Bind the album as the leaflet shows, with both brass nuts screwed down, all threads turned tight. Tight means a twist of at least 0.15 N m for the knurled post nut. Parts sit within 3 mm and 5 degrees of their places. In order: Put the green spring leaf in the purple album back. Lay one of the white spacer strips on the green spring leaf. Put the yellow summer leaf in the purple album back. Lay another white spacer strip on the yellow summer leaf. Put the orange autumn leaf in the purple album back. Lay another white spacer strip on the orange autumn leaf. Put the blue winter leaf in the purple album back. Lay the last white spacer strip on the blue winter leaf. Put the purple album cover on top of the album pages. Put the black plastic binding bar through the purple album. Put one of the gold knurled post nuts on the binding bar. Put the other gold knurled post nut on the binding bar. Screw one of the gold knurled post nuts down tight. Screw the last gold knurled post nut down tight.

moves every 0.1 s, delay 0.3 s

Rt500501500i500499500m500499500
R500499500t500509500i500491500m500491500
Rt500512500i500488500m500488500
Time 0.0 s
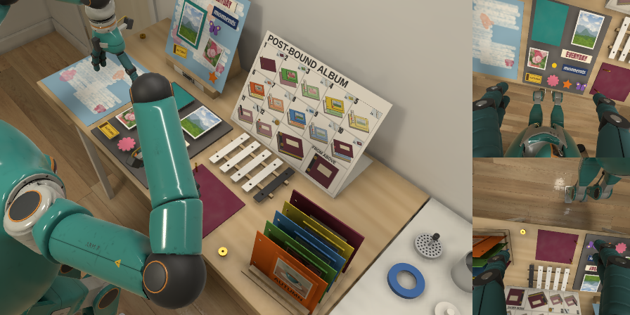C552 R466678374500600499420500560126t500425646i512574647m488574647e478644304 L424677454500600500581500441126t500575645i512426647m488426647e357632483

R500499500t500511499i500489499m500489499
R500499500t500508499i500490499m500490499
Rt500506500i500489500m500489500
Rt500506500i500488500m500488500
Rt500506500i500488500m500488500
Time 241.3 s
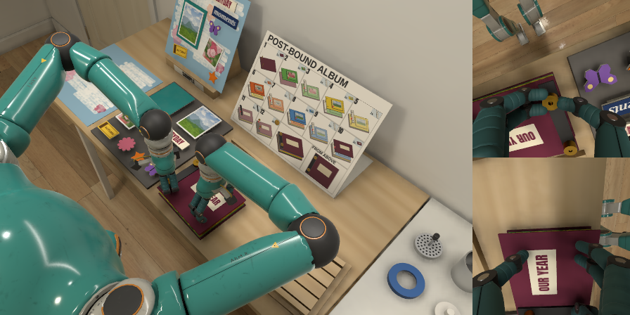C552 R488730385499600499425499434072t500456645i512545646m488544646e534662327 L455731406500600500484500599011t500516629i512487630m488488630e397656449

L501500500500559500500e501501500
L501500500500558500500
L501500500500559500500
L501500500500559500500e499501501
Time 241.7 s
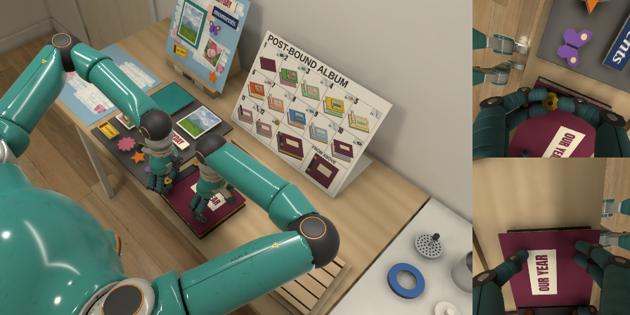C552 R488730385499600499425499434072t500456645i512545646m488544646e534662327 L455731406499600500565500576011t500516629i512487630m488488630e398656449

L501500500500559499500
L501500500500559500500
L500500500500558500500e500500500
L500500500499559500500
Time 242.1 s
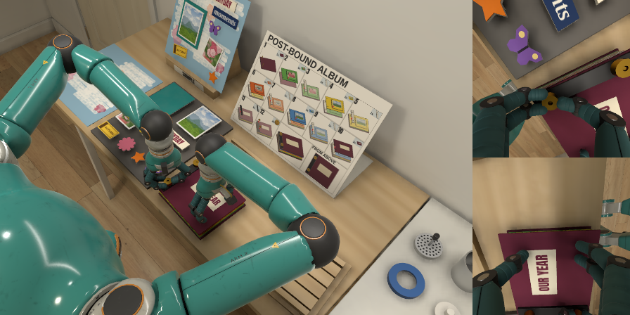C552 R488730385499600499425499434072t500456645i512545646m488544646e534662327 L455731406500600501600500498011t500516629i512487630m488488630e398657449

L500500500499559500500
L501500500500559500500e500500500
L500500500500558499500
L500501500500558499500
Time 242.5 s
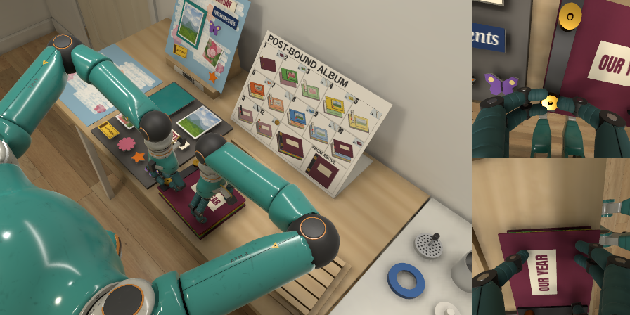C552 R488730385499600499425499434072t500456645i512545646m488544646e534662327 L455731405500600500561500421011t500516629i512487630m488488630e397658450

L500501500500559500500e500501500
L501500500500559500500
L501500500500559500500
L501500501500559500500e500502500
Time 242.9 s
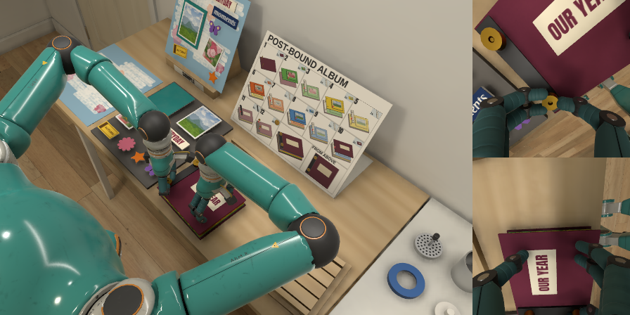C552 R488730385499600499425499434072t500456645i512545646m488544646e534662327 L455731405501600501477501403011t500516629i512487630m488488630e397659450

L501500501500559500500
L501500501500559500500e500501500
L501501500500556500500t500495498i500505498m500505498
L501501500500551500500t500500499i500501500m500501500e500498500
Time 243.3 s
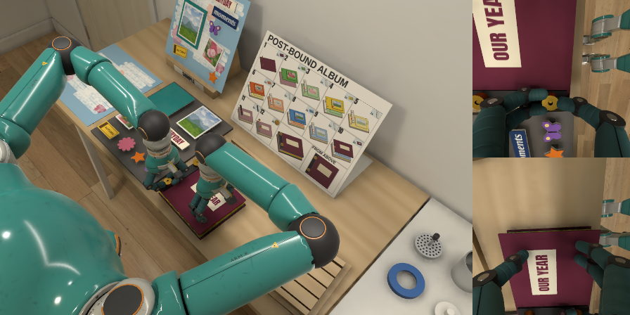C552 R488730385499600499425499434072t500456645i512545646m488544646e534662327 L455731406501600500409501457011t500516629i512487630m488488630e396660450

L501500500500537501500t500501500i500499500m500499500
L500500500500517501500t500502500i500497500m500497500
Lt500503500i500496500m500496500
Lt500507500i500491500m500490500
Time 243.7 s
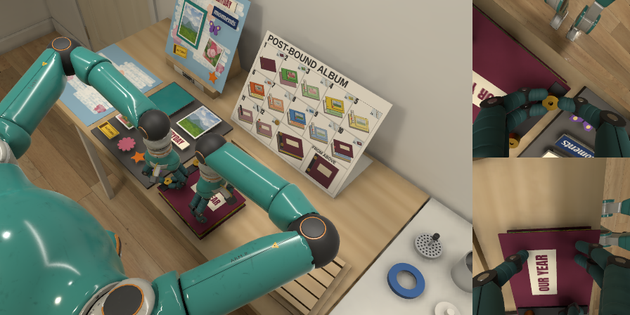C552 R488730385499600499425499434072t500456645i512545646m488544646e534662327 L455731406501600500406501535013t500517630i512487631m488488631e396659450

L500500500500489500500t500508500i500492500m500489500
L501500501500471500500t500504500m500492500
L501501501500455500500m500497500
L500501500500446500500
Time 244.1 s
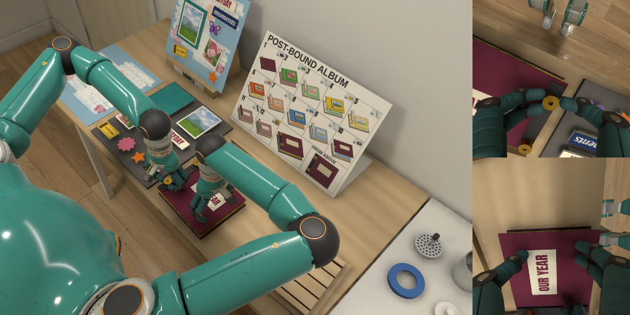C552 R488730385499600499425499434072t500456645i512545646m488544646e534662327 L455731406500600500409500541025t500522630i512481631m488481631e396659450

L500500499500442501500m500501500e502497499
L501500500500441501500
L501500500500441500500
L501500500500442500500e500498500
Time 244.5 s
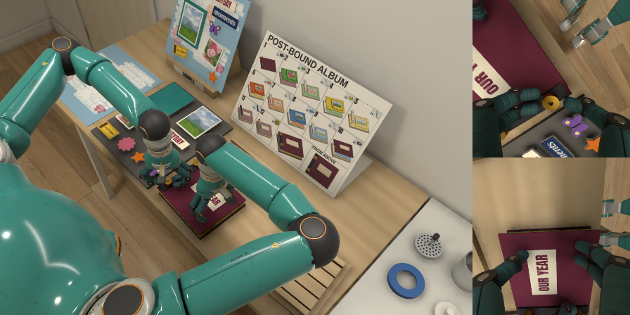C552 R488730385499600499425499434072t500456645i512545646m488544646e534662327 L455731406501600500404501473032t500525630i512477631m488476631e397659450

L501500500500441500500
L501501500500441500500
L501501500500441500500e500498500
L501500501500442501500
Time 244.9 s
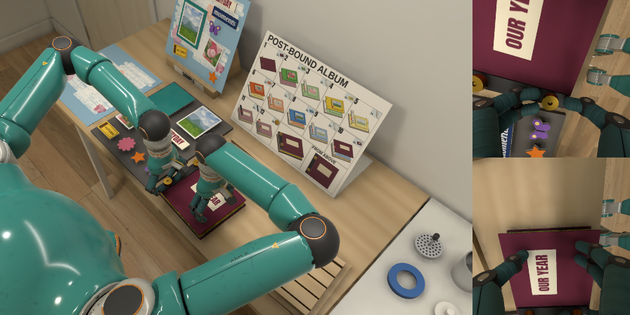C552 R488730385499600499425499434072t500456645i512545646m488544646e534662327 L455731405501600500451500413031t500525630i512477631m488477631e397659450

L501500501500441501500
L501501500500441500500e502499499
L501501500500441500500
L501500501500442500500e501496499
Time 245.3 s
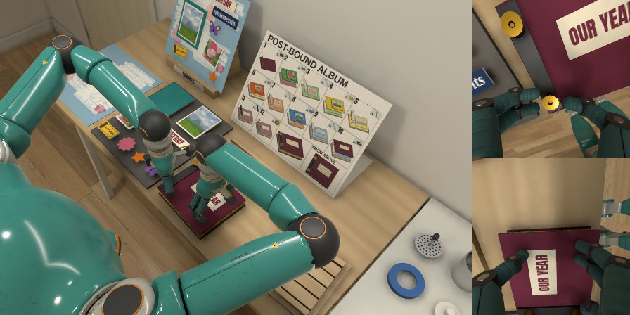C552 R488730385499600499425499434072t500456645i512545646m488544646e534662327 L455731406500600501547501412031t500525630i512477631m488477631e397658450

L501500501500442500500
L501500501500441500500
L500500501500441501500e500499500
L500500502500442501500
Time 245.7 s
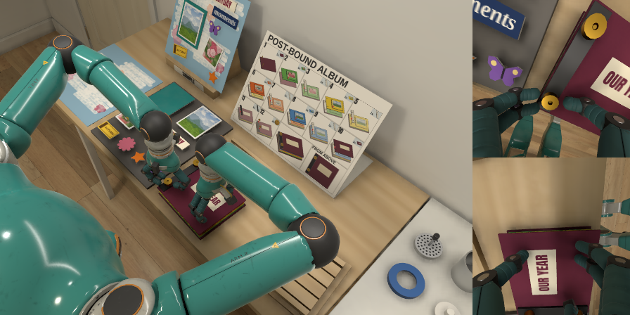C552 R488730385499600499425499434072t500456645i512545646m488544646e534662327 L455731405500600501596500470031t500525630i512477631m488477631e398657449

L500501501500442500500e500496499
L500501501500441500500
L500500501500441500500t500495500i500505500m500505500
L500501500500441501500
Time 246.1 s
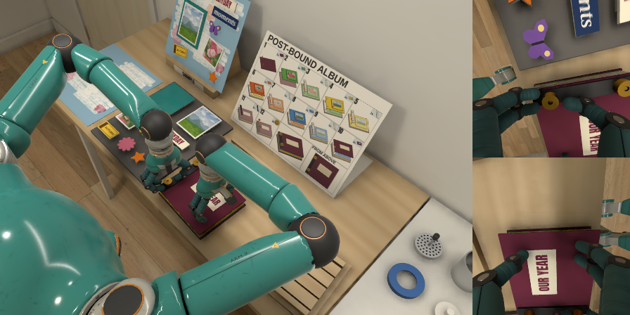C552 R488730385499600499425499434072t500456645i512545646m488544646e534662327 L455731406500600500576500565031t500525630i512477631m488477631e397656449

L500501500500444501500i500505500m500505500e500497500
L500501500500449500500t500497500i500505500m500505500
L500500500500463500500i500505500m500505500
L500500501500482500500t500497500i500505500m500505500
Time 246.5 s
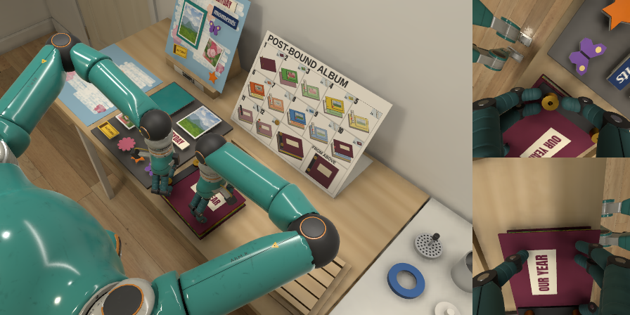C552 R488730385499600499425499434072t500456645i512545646m488544646e534662327 L455731406499600500498500600023t500521630i512481631m488480631e397656449

Lt500496500i500505500m500505500
Lt500496500i500501500m500505500
Lt500499499i500502499m500502499
Lt500495496i500506497m500505497
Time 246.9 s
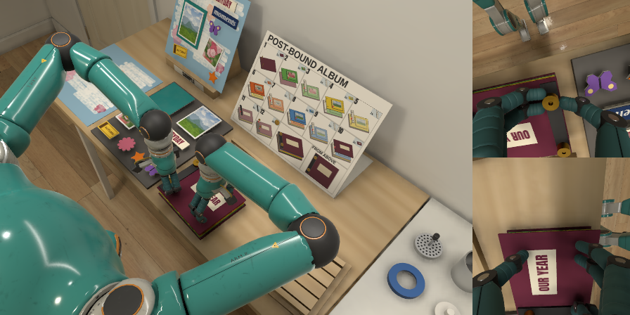C552 R488730385499600499425499434072t500456645i512545646m488544646e534662327 L455731406500600500455500589016t500518630i512486631m488486631e397655449

L501501500t500493495i500508496m500507496
Li500507496
Lt500492496i500507496m500507496
L501500501499511500500i500507497m500507497
L501500501499530500500
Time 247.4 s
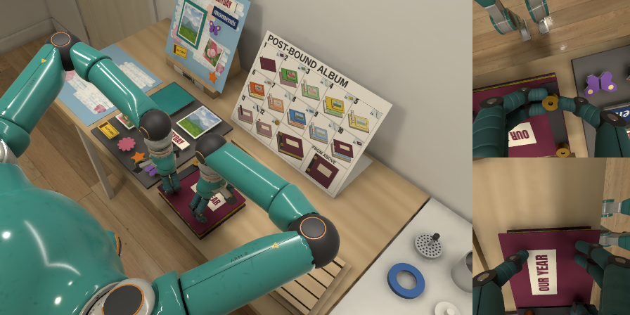C552 R488730385499600499425499434072t500456645i512545646m488544646e534662327 L455731406500600500455500589012t500516629i512488631m488488631e397656449

L501500501500545500500e500498500
L501500500500554500500
L501500500500557500500t500492496i500508496m500508496
L501500500500558499500t500490495i500509495m500509495
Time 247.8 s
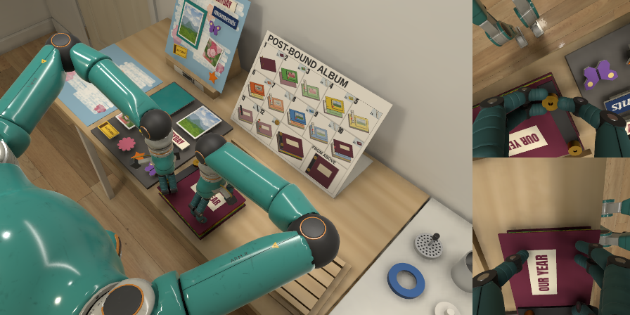C552 R488730385499600499425499434072t500456645i512545646m488544646e534662327 L455731406500600499493501600012t500516629i512487631m488488631e397656449

L501500500500559499500t500489494i500510495e500500500
L501500500500559500500m500509495
L501500500500559500500
L501500500500559500500e501501500
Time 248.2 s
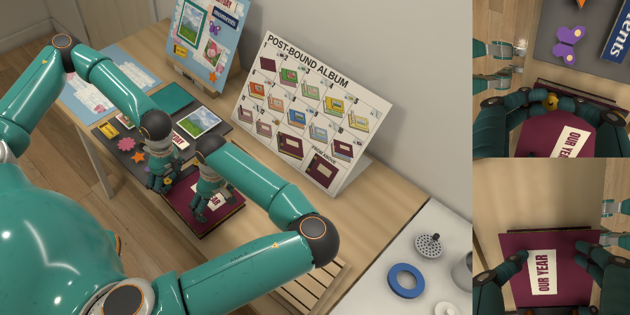C552 R488730385499600499425499434072t500456645i512545646m488544646e534662327 L455731406500600500572500569011t500516629i512488631m488488631e397657449

L501500500500559499500
L501500500500559499500
L501500500500558500500e500500500
L501500499500559500500
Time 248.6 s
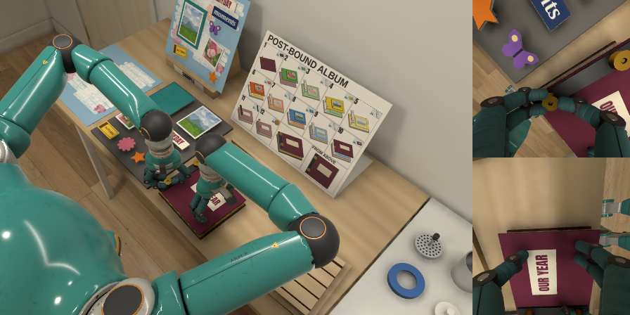C552 R488730385499600499425499434072t500456645i512545646m488544646e534662327 L455731406499600501600501497011t500516629i512488631m488488631e398657449

L500500500500560500500
R501509500 L500500500500559500500e500500500
L500500500500558500500
R501508499 L500500500499558500500
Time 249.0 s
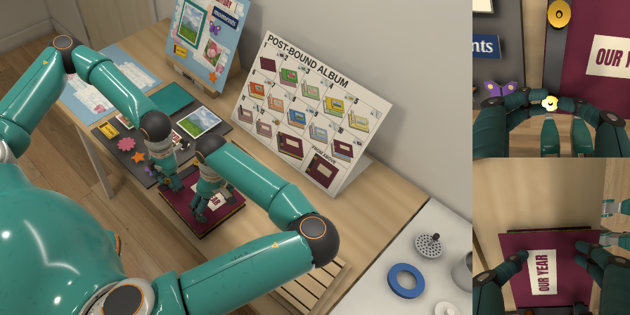C552 R488730385499600499425499434072t500456645i512545646m488544646e534662327 L455731406500600501552501414011t500516629i512488631m488488631e397658450

L500500500499559500500e498502501
L500500500500559500500
L500500500500558500500e500501500
L500500501500559500500
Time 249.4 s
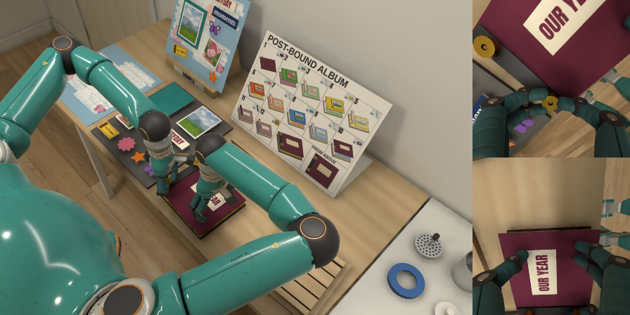C552 R488730385499600499425499434072t500456645i512545646m488544646e534662327 L455731405500600500466500406011t500516629i512488631m488488631e397659450

L500500501500559500500e499499500
L501500501500559500500
L501500501500556500500t500495497i500505497m500505497
L501500501499551500500t500499500i500501500m500501500
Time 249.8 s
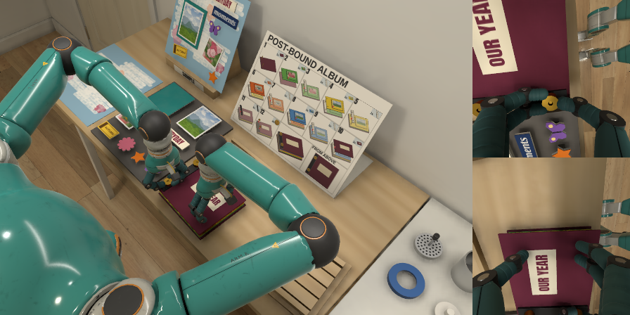C552 R488730385499600499425499434072t500456645i512545646m488544646e534662327 L455731406501600500406501467011t500516629i512488631m488488631e396659450

L501500501500538500500t500501500i500499500m500499500e500499500
L500500500500518500500t500502500i500497500m500497500
Lt500503499i500496499m500496499
Lt500508501i500491500m500490500
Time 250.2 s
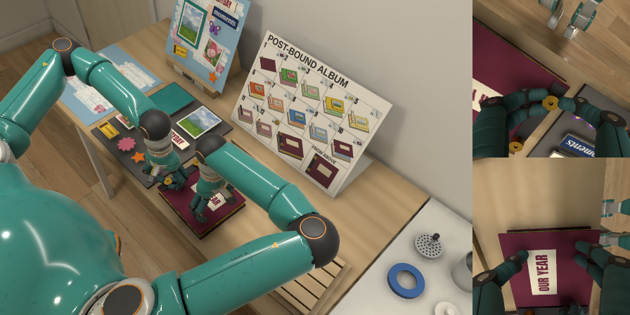C552 R488730385499600499425499434072t500456645i512545646m488544646e534662327 L455731406500600500408500539013t500517630i512487631m488487631e396660450

L501500501500489500500t500508500i500491499m500489499
L501500500500470500500t500504500i500494500m500493500
L500500500500454500500
L500501500500446501500e502497499
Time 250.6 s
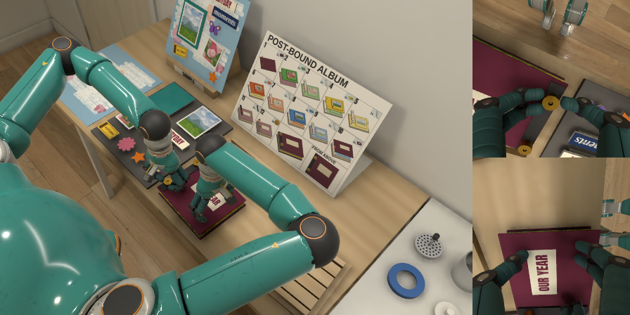C552 R488730385499600499425499434072t500456645i512545646m488544646e534662327 L455731406500600499407501537028t500524630i512479631m488479631e396660450

L500501500500443501500
L501500500500441500500
L501500500500441500500
L501500500500442500500e500497500
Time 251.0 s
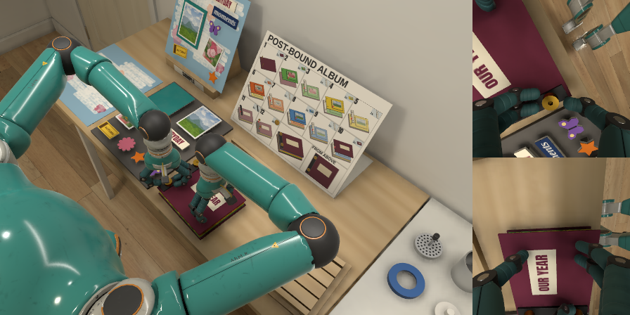C552 R488730385499600499425499434072t500456645i512545646m488544646e534662327 L455732406500600500407500462032t500525629i512477631m488476630e397659450

L501500500500442500500
L501500500500441501500
L501501500500440501500e501497500
L501501500500441500500
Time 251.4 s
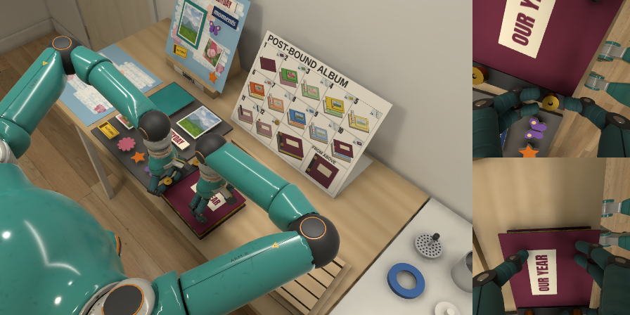C552 R488730385499600499425499434072t500456645i512545646m488544646e534662327 L455731405501600500471501404032t500525630i512477631m488476630e397659450

L501500500500442500500
L501500501500442500500e501498499
L501500501500442500500
L501500501500441500500
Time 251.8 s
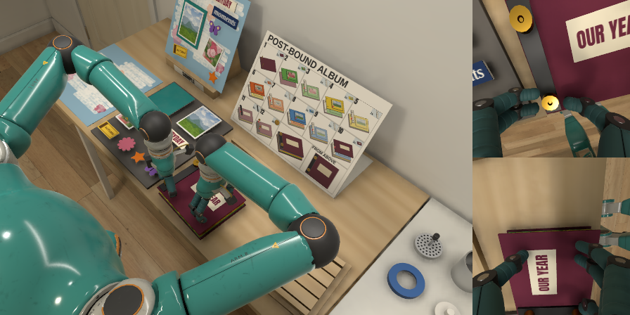C552 R488730385499600499425499434072t500456645i512545646m488544646e534662327 L455731405500600501557500418032t500525630i512477631m488476630e397658450

L501501501500441501500e501499500
L501501501500441501500
L500501500500442500500e501498499
L500500501500441500500
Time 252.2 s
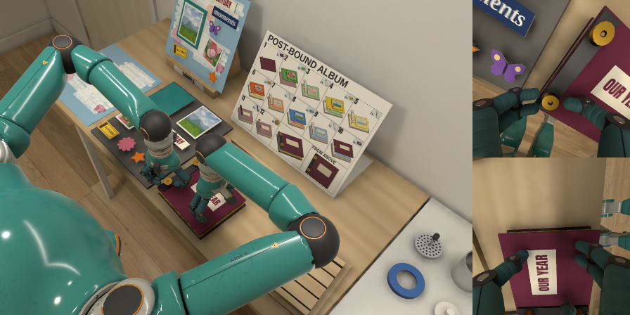C552 R488730385499600499425499434072t500456645i512545646m488544646e534662327 L455731406500600501600500493032t500525630i512477631m488476630e398657449

L500500501500442500500
L500500501500442501500e501497499
L500500501500441501500t500494500i500505500m500505500
L501501501500441500500
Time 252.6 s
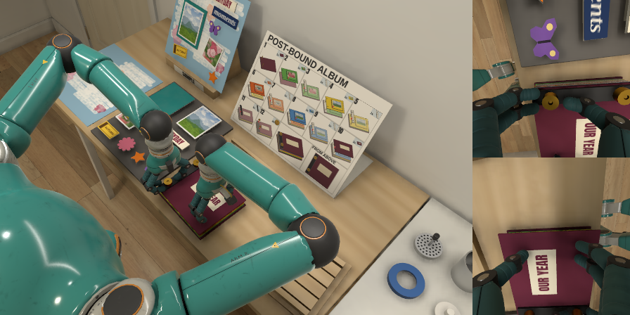C552 R488730385499600499425499434072t500456645i512545646m488544646e534662327 L455731406500600500569500573032t500525630i512477631m488476630e397657449

L500501500500444500500t500495500i500505500m500505500e499497500
L500500500500449500500t500497500i500505500m500505500
L500500500500463500500i500505500m500505500
L500501500500482500500t500498500i500505500m500505500
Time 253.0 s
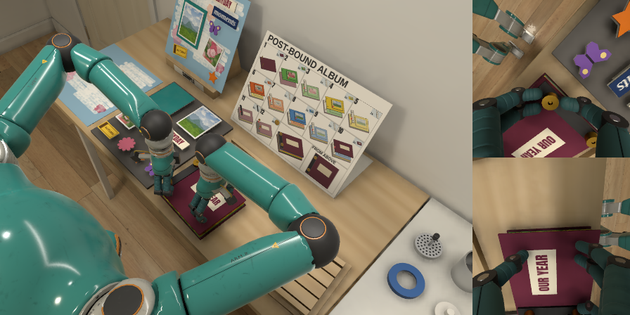C552 R488730385499600499425499434072t500456645i512545646m488544646e534662327 L455732406500600500497500600023t500520630i512481631m488480630e397656449

Lt500502500i500505500m500505500
Li500500499m500505500
Li500499500m500505500
Lt500496499i500502499m500501499
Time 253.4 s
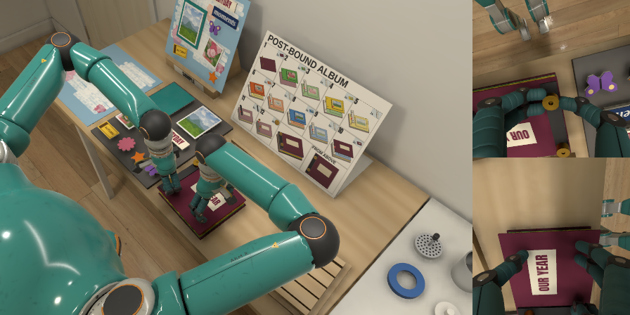C552 R488730385499600499425499434072t500456645i512545646m488544646e534662327 L455731406500600500455500589016t500519630i512486631m488486631e397655449

Lt500492496i500506497m500504497
Lt500490495i500508496m500506496
Lt500492496i500507497m500506497
L500500501499511500500m500506497
L500500501499530500500i500507498
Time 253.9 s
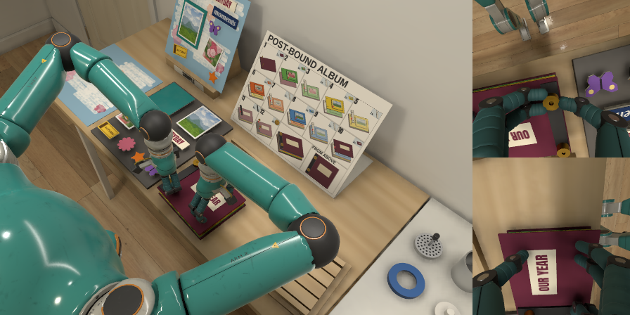C552 R488730385499600499425499434072t500456645i512545646m488544646e534662327 L455732406500600500455500589013t500517629i512487630m488488630e397656449

L501500501500545500500e502500499
L501500501500553500500t500492496i500507497m500507497
L501500500500557500500i500508496m500508496
L501500500500558500500t500490495i500509495m500509496e501500500
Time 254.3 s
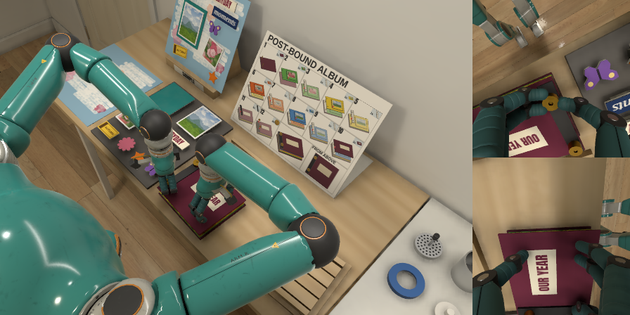C552 R488730385499600499425499434072t500456645i512545646m488544646e534662327 L455732406500600499493501600012t500517629i512488630m488488630e397656449

L501500500500560499500t500490494
L501500500500559499500i500509495
L501500500500559500500e501501500
L501500500500559500500
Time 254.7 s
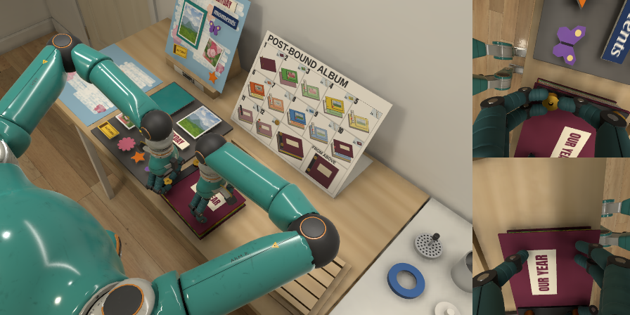C552 R488730385499600499425499434072t500456645i512545646m488544646e534662327 L455732406499600500573500569011t500516629i512488630m488489630e397657449

L501500500500559500500
L501500500500559499500e501500499
L501500499500559499500
L501500499500559500500
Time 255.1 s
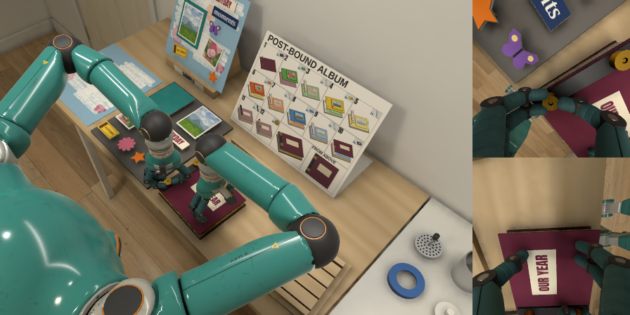C552 R488730385499600499425499434072t500456645i512545646m488544646e534662327 L455732406499600501599501487011t500516629i512488630m488488630e398658450

L500500499499559500500e498501501
L500500499499559500500
L500500500500559500500
L500500500500559500500e500501500
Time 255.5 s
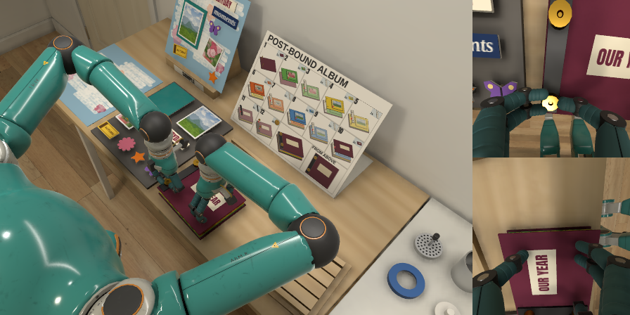C552 R488730385499600499425499434072t500456645i512545646m488544646e534662327 L455732406500600501552500415011t500516629i512488630m488488630e397658450

L500500500500559500500
L500500500500559500500
L500500500499559500500e499499500
L500500500499559500500
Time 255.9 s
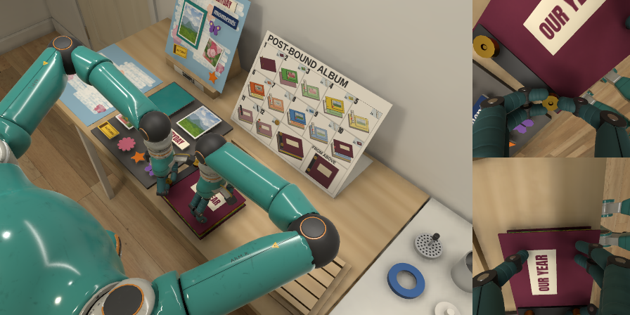C552 R488730385499600499425499434072t500456645i512545646m488544646e534662327 L455732406500600501477501403011t500516629i512488630m488488630e397659450

L500500500500559500500
L500499500500559500500
L500500500500556500500t500495498i500505498m500505498e500499500
L500500501500551500500t500500499i500501500m500501500
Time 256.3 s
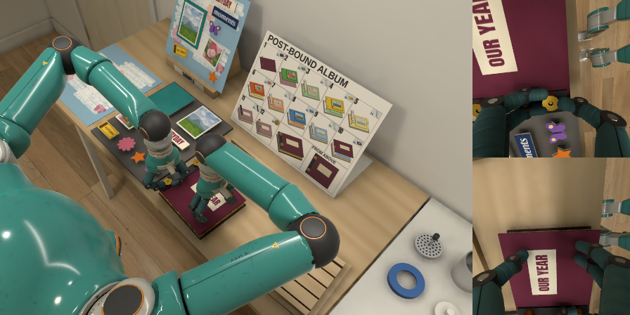C552 R488730385499600499425499434072t500456645i512545646m488544646e534662327 L455732406500600500405500468011t500516629i512488630m488488630e397659450

L500499501500538500500t500501500i500499500m500499500
L500500500500517500500t500502500i500497500m500497500
L500500500500504500500t500503499i500497499m500496499
Lt500508499i500492499m500490499
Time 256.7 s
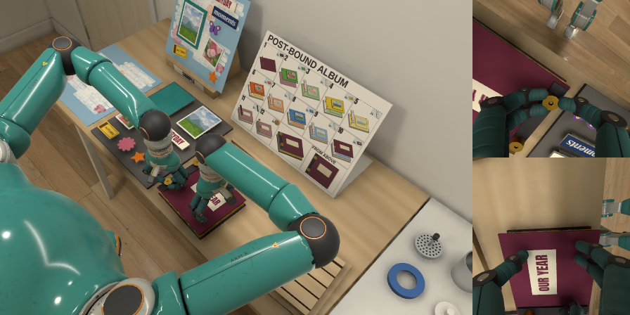C552 R488730385499600499425499434072t500456645i512545646m488544646e534662327 L455731406500600500408500539014t500518629i512486631m488488631e396660450

L500500500500490500500t500508501i500491500m500488500
L500500500500471500500t500504500i500493500m500491500
L501500501500455500500m500497500e501497499
L501500501500447500500t500499500i500499500
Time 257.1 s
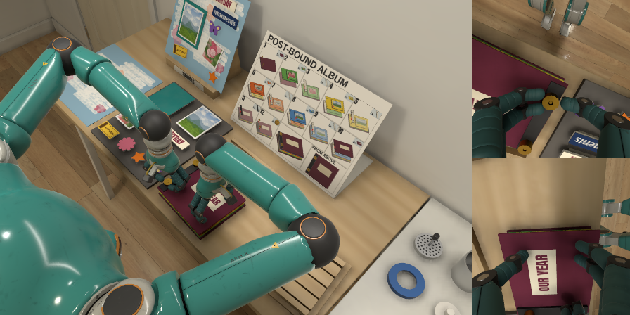C552 R488730385499600499425499434072t500456645i512545646m488544646e534662327 L455731406500600500407500537028t500525629i512480630m488479630e396660450

L501500500500443500500m500501500
L500501500499442501500e500499500
L500501500499441501500
L501500500500442500500
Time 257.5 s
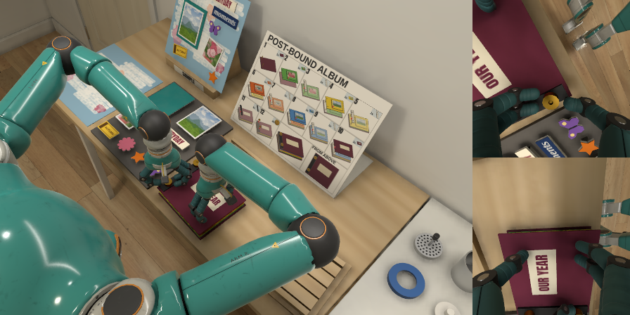C552 R488730385499600499425499434072t500456645i512545646m488544646e534662327 L455731406501600500407501463032t500525629i512476630m488476630e396659450

L501500500501443500500e502497499
L501500500500442501500
L502500500500442500500
L501501500500442500500e503498498
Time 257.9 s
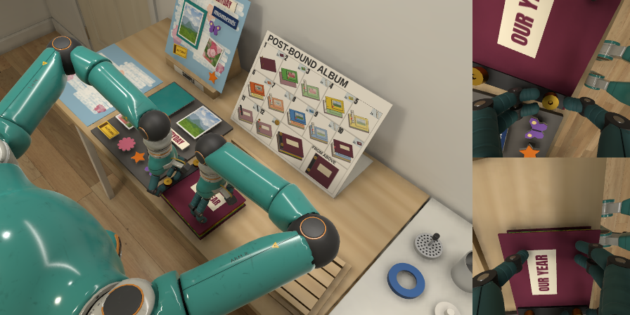C552 R488730385499600499425499434072t500456645i512545646m488544646e534662327 L455731406501600500470501405032t500525629i512476630m488476630e397658450

L501501500500442500500
L501500501500442500500
L501501501500442501500t500495500i500505500m500505500e502497499
L501501501500442501500
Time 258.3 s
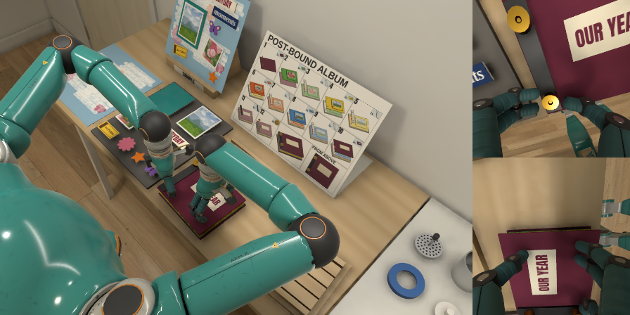C552 R488730385499600499425499434072t500456645i512545646m488544646e534662327 L455731405500600501554500416032t500525629i512476630m488476630e397658450

L501500501500444500500i500505500m500505500
L500500501500449500500t500497500i500505500m500505500
L500501501500463500500i500505500m500505500
L501501500500483500500t500497500i500505500m500505500
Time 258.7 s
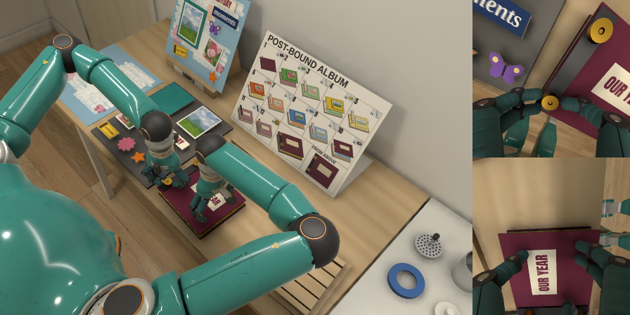C552 R488730385499600499425499434072t500456645i512545646m488544646e534662327 L455731406500600500599500488023t500520629i512481630m488481630e398657449

L501500500500496500500t500497500i500505500m500505500
Lt500501500i500500501m500500501
Lt500497497i500503498m500503498
Lt500493495i500506496m500506496
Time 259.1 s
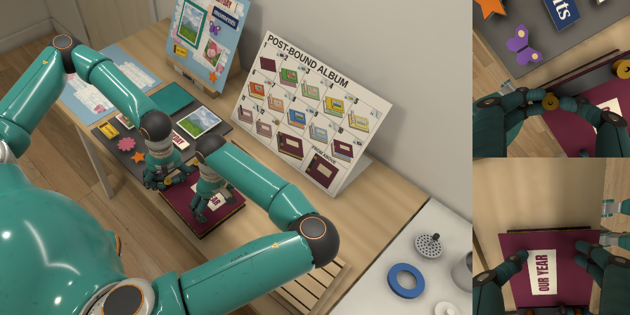C552 R488730385499600499425499434072t500456645i512545646m488544646e534662327 L455731406500600500598500521016t500518630i512486631m488485631e397658449

Lt500489494i500509495m500509495
Lt500491495
Lt500490496i500510496m500509496
hold
Lt500490495
hold
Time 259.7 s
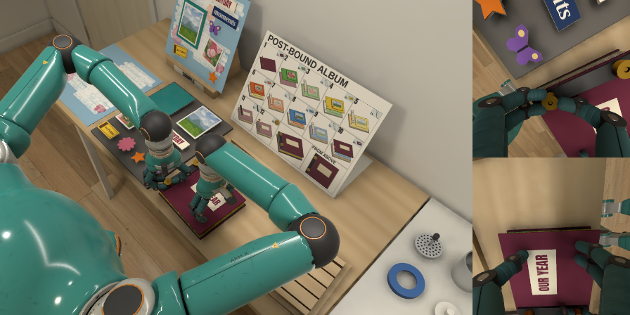C552 R488730385499600499425499434072t500456645i512545646m488544646e534662327 L455732406500600500598500521013t500516628i512486630m488487630e398658450

L501499500
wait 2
L501499500500516500500t500488493i500512493m500510494
L500500500500531500500t500483489i500516490m500514492e501498499
L500500500500536500500m500515492
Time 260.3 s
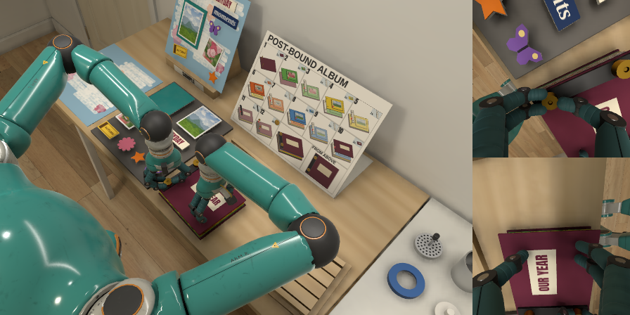C552 R488730385499600499425499434072t500456645i512545646m488544646e534662327 L455731406500600500598500521012t500516629i512487631m488487630e398657449

L500499500500537500500t500482489i500517490m500516492
L500499500500537500500m500515492
L500499500500537500500
L501499500500537500500e500498500
